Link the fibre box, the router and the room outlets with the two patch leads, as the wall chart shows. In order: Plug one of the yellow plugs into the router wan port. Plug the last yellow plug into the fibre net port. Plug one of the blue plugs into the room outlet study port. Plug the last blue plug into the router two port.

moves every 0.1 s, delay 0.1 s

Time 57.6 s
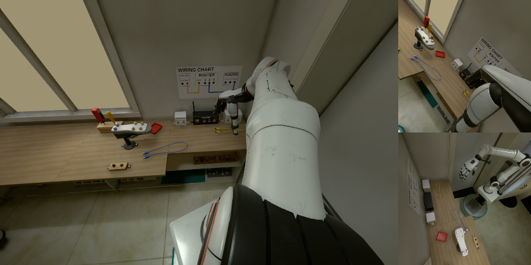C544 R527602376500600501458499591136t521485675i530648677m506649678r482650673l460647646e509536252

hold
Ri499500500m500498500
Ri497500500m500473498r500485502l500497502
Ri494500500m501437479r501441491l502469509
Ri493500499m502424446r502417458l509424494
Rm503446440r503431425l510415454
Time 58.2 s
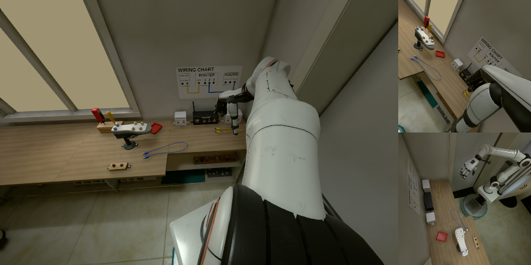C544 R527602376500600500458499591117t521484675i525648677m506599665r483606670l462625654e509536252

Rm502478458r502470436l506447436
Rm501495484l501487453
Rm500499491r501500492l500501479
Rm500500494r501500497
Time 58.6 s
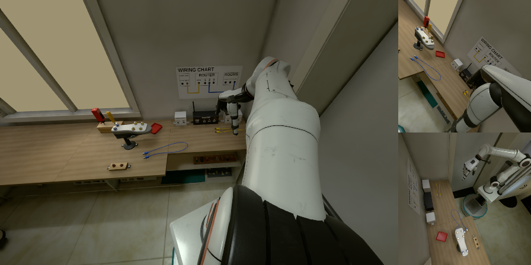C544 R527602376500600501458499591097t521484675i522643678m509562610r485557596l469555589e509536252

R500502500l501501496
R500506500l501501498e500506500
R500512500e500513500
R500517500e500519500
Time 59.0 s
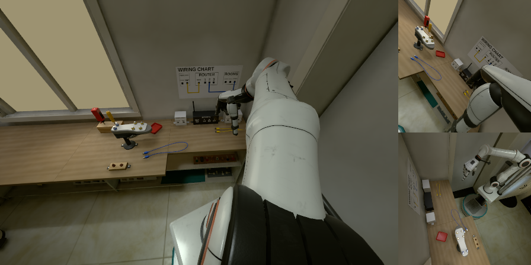C544 R527603376500600501458499591097t521484675i522643678m509562606r486557594l470555585e509535252

R500522500e500521500
R500527500e500522500
R500525500e500521500
R500521500e500521500
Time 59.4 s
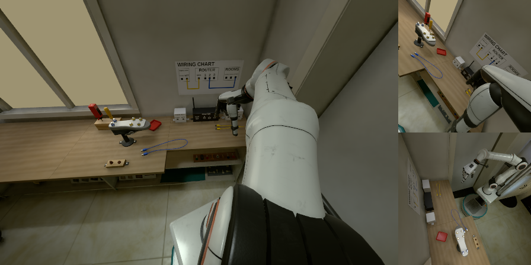C544 R527604376500600500458499591097t521484675i522643678m509562606r486557594l470555585e510535252

R501520500e500521500
R501521500e500521500
R500521500e500521500
R500521500e500521499
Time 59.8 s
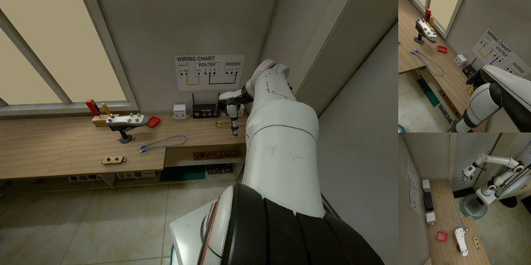C544 R528604376500600501458499591097t521484675i522643678m509562606r486557594l470555585e510535252

R500520500e500521499
R500519500e500521500
R500520500e500521500
R500521500e500521500
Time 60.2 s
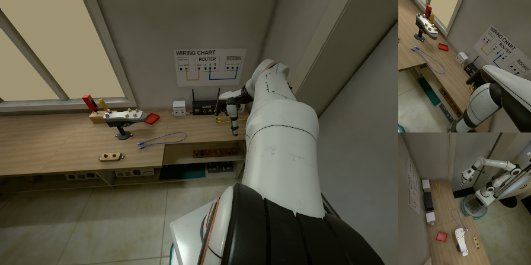C544 R527604376500600501458499591097t521484675i522643678m509562606r486557594l470555585e510536252

R500521499e500521500
R500520499e500521500
R500518500e500521500
R500514500e500521500
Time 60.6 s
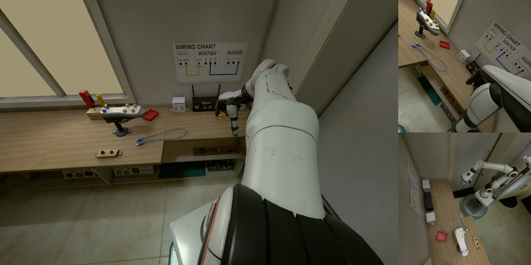C544 R527604376500600500458499591097t521484675i522643678m509562606r486557594l470555585e509535252

R500509500e500514500
hold
hold
R500500500
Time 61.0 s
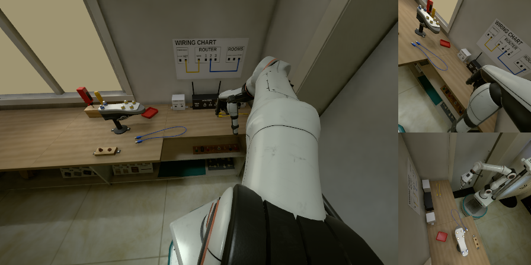C544 R527602376500600501458499591097t521484675i522643678m509562606r486557594l470555585e509536252

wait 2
B502502500
B511508500
B523517500
B534526500
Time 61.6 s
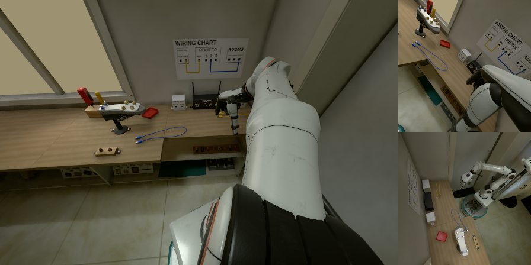C544 R527602376499600501458499591097t521484675i522643678m509562606r486557594l470555585e509536252

B540530500
B540530500
B534526500
B523518500
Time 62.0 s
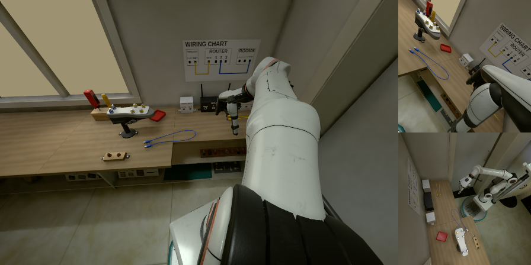C545 R527602376500600501458499591097t521484675i522643678m509562606r486557594l470555585e510536252

B511508500
hold
hold
hold
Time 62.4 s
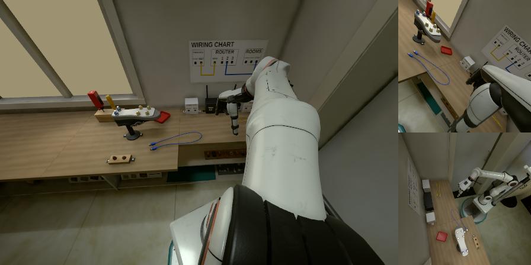C544 R527602376500600500458500591097t521484675i522643678m509562606r486557594l470555585e510536252

hold
R501502502t500503501i500499500
R504504505t500508501i500494500
R507507509501501500500t500511501i500491499
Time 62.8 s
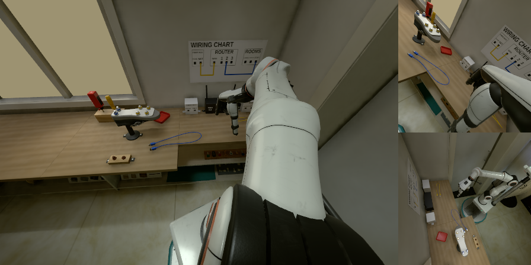C544 R528603376500600501458499591093t522486676i522640679m509562606r486557594l470555585e510536253

R509511512503501501500t500512500i500492499
R511513514506502501500t500512500i500491499
R512514515508502501500t500513500i500488500
R512515515509503502500t499513500i499487500
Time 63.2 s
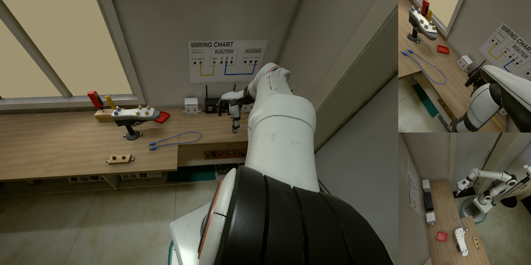C544 R531607381499600505459495591074t522500676i522630678m509562606r486557594l470555585e510535256

R512515515510503502500t499512500i499487499
R512515514510504502500t500511500i500487492
R512515514510504503500t501510497i501488485
R512515515510504503500t500509491i502488481
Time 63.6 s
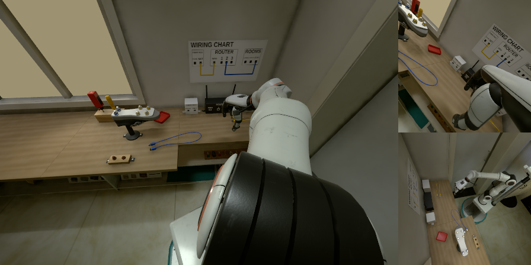C544 R537614390495598519465480591046t521517676i522609673m509562606r486557594l470555585e511534261

R512515515510504503500t501510483i502490487
R512516515508504503500i502490494
R513515515506504503500t501504490
R513516516504504504500t501507494i501495500
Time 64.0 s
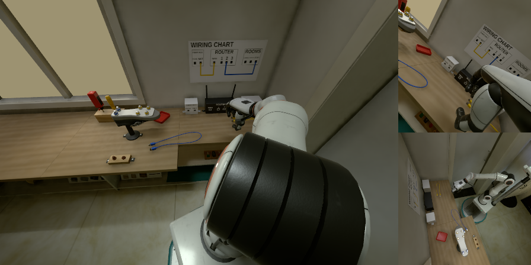C544 R541619396492595530470469590029t523529661i524597657m509562606r486557594l470555585e513533265

R512515516503504505500t501511496i500495500
R512515517502504505500t501510497i500495500
R512514517502504504500t501507499
R512514517502504504500t501502500
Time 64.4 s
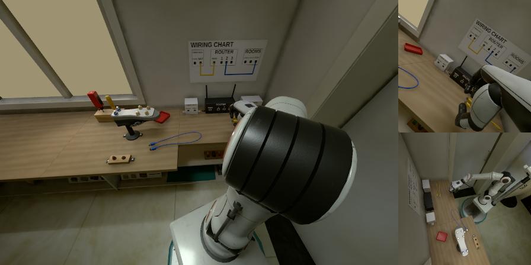C544 R547626404487593534477464590015t524539655i525590657m509561606r486557594l470555585e519533275

R512514517502504504500t500501500
R512514517501504505500t500502500
R513514517500504505500t500499500
R513514517498504505500t501503498i501495498m500500498r500500498l500500498
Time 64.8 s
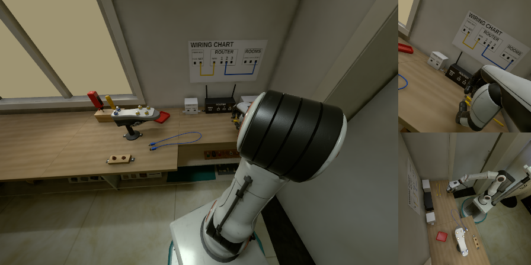C544 R552632411482592536485461591012t524542655i525589657m509561606r486557594l470555585e525533285

R512513517496504505500t500502500i500499500m500501500r499500500l500500499
R512513518494504505500t500503499i500498499m500501500r500500499
R512513518493504505500t500506498i500495498m500500496r500501497l500501497
R513513519493503505500t500501500i500501500m500500501r500500501l500500501
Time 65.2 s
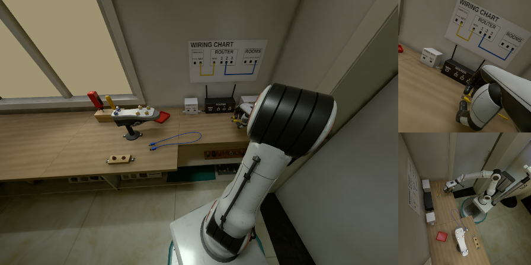C545 R558639420476592530494468594008t524545654i525587656m509562605r486557593l470556584e534537299

R512513518493503505500t500499501m500500502
R512513518493504504500l501500502
R512513518493504503500l501500500
R512512518494503503500
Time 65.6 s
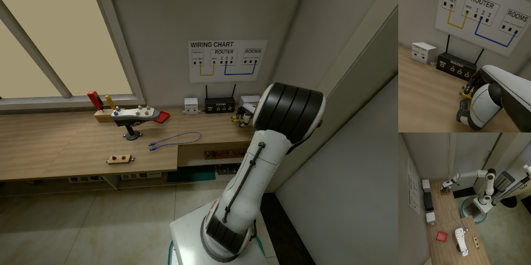C545 R562645426470593521499478597008t524546654i525588656m509562605r486557594l470556585e539541307

R511512516495502503500
R509510514497502502500
R507507510
R504504506
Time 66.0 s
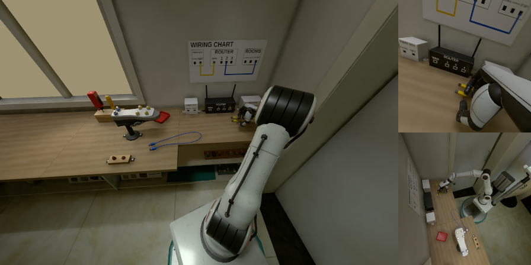C545 R567651434465593514503487599009t524545654i525588656m509562605r486557594l470556585e545548317

R502502504
hold
hold
hold
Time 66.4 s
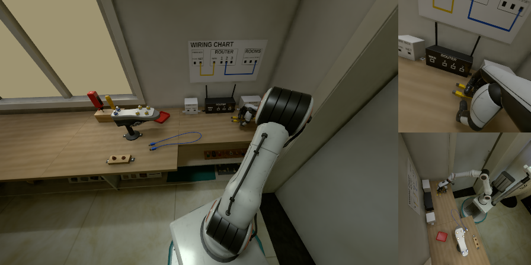C545 R568652435466593514504486599009t524545654i525588656m509562605r486557594l470556585e546548318

hold
hold
R499498498
hold
hold
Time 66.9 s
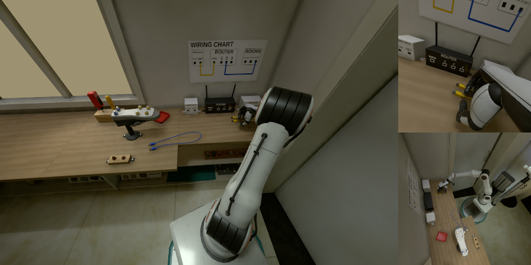C545 R568652435466593515504486599009t524545654i525588656m509562605r486557594l470556585e546548317

hold
R497500505
R493501511499499500500
R490506516
R491510517500499500500
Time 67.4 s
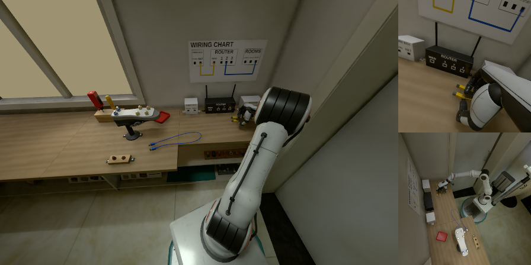C545 R567653438466593514503487599009t524545654i525588656m509562605r486557594l470556585e546549319

R494511510
R497509504
hold
hold
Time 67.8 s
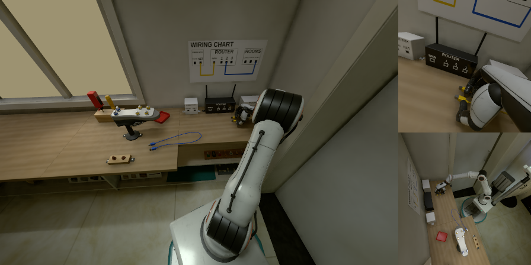C545 R564658443466593513502487599009t524545654i525589656m509562605r486557594l470556585e546552324

hold
hold
hold
R499500499
R499501499501500499500
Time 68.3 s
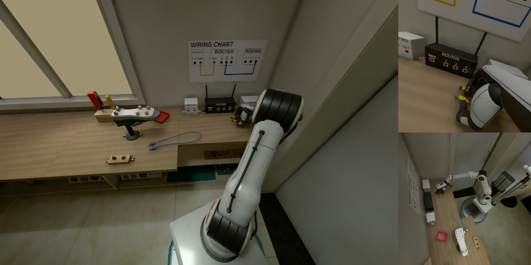C545 R564658443466593513502487599009t524545654i525589656m509562605r486557594l470556585e546552324

R499502499
R499503499
R500504499
R500504499
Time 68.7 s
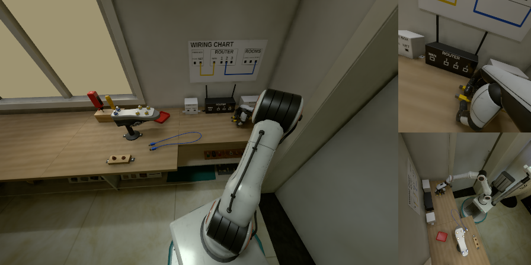C545 R564659443467593514502486599009t524545654i525589656m509562605r486557594l470556585e546552324

R500503499
R499504498
R499499499
R500498499i499500501
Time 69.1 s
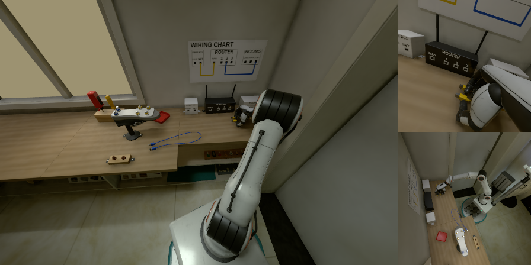C545 R564660443467593515502485599008t524545654i525588656m509562605r486557594l470556585e547553324

Ri499500501
hold
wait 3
R499498499500501501500i500499500
R499498498
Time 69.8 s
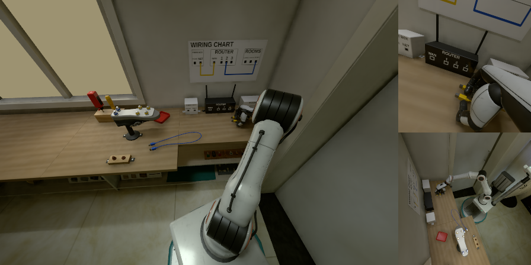C545 R564659443467593514502486599009t524545654i525588657m509562605r486557594l470556585e547553324

R500498496500499500500
R500498494500497500500
R499498489500495500500
R499498485500494500500
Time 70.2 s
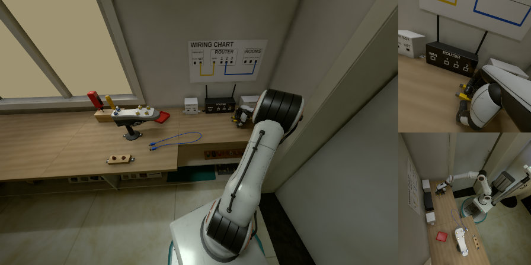C545 R564659441466593513501486599009t524545654i525588657m509562605r486557594l470556585e547552324

R499499483500493501500
R499499483500492501500
R500499482500492500500
R500499484499493500500
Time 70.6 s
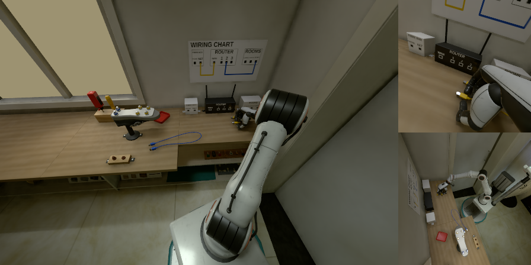C545 R564659435465593510491486599009t524545654i525588657m509562605r486557594l470556585e548552322

R499499488499494501500
R499498493499496501500
R500493497499498500500
R501487501497499498500
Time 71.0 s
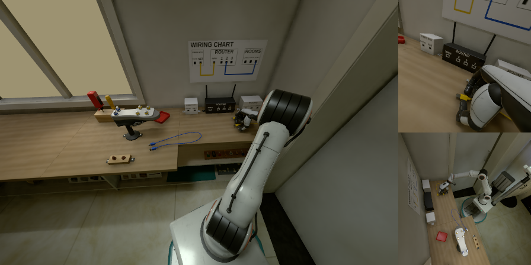C545 R564659429464593507483486597009t524545654i525588657m509562605r486557594l470556585e549551320

R502486506491499494500
R503487511486499491500
R505489514484499489500
R506491515484499489500
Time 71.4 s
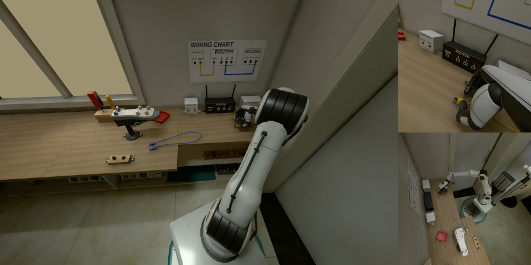C545 R566654432472596492481502598008t524545654i525588657m509562605r486557594l470556585e547553324

R506494515485499489500
R506495514486499489500
R505496510489500492500
R503497506493500494500
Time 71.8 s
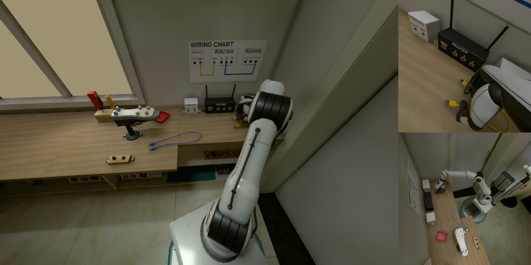C545 R570651437487595471482527595008t524545654i525588657m509562605r486557594l470556585e546561334

R500499502
hold
R500499499
hold
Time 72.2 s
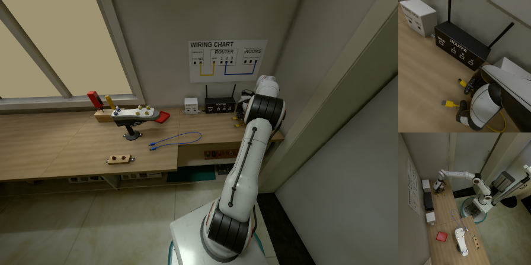C545 R570651438490594467483531594008t524545654i525588657m509562605r486557594l470556585e546563336

hold
R498499496502498504500
R496499492504496508500
R495501488506495512500
R494502486508494515500
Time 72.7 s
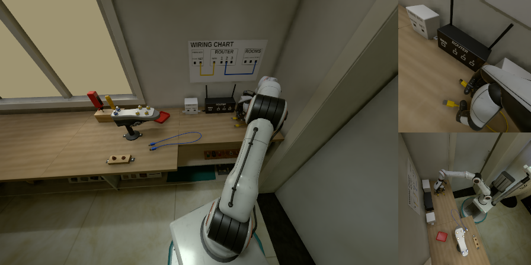C545 R569651436486594469479528594008t524545654i525588657m509562605r486557594l470556585e547562335

R494504485508493517500
R494506485508493517500
R495511487507494516500
R496513490506495514500
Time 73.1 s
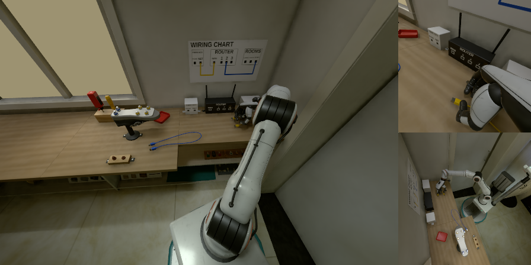C545 R565654431466591479463508593008t524545654i525588657m509562605r486557594l470556585e554563332

R497513493503497509500
R498510497
R499505499
hold
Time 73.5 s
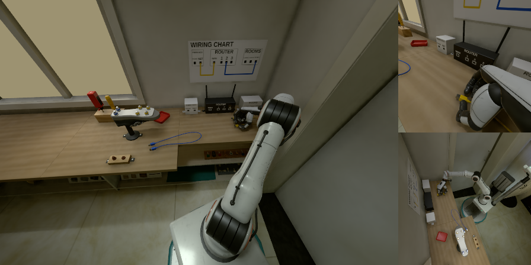C545 R564658429457588481459500591008t524545654i525588657m509562605r486557594l470556585e557566333

hold
hold
R500499499501501500500
R500500498501503500500
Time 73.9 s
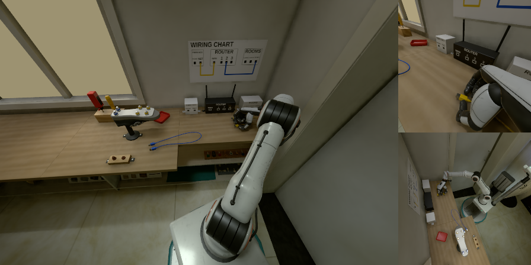C545 R564659429457588481460500592008t524545654i525588657m509562605r486557594l470556585e557566333

R500501498500505500500
R499502498
R499503499
R499503499
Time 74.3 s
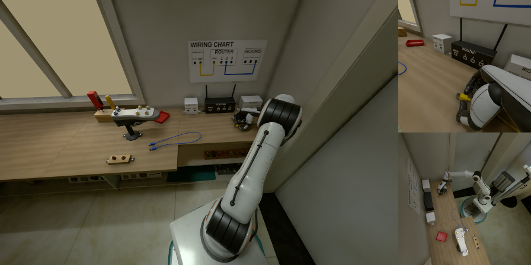C545 R564660429456588483464500593008t524545654i525588657m509562605r486557594l470556585e557564332

R500504499
R500504499
R500499499
Ri500501500
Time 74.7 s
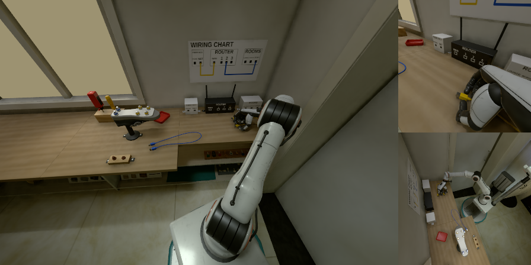C545 R564661429456588483464500593008t525545654i525588656m509562605r486557594l470556585e557565332

hold
R499499499
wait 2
Rt500502500i500499500
Rt500505500i500495500
hold
